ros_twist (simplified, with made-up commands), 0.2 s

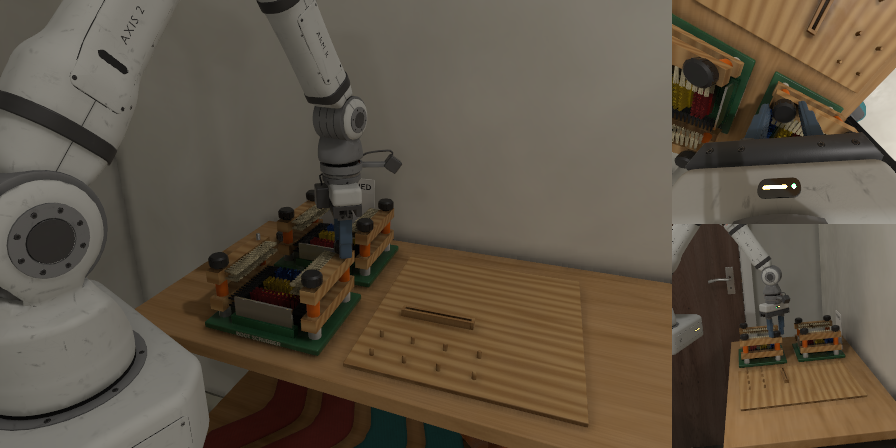R 537 49 126, 1 0 -100, -60 -80 0, 41. Camera -41 -498 491, 66 65 -38, 69 -72 -2

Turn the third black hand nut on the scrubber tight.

twist: {linear: {x: 0.001, y: -0.001, z: -0.002}, angular: {x: 0.00, y: 0.01, z: 2.08}}
gripper: {position: 0.041}
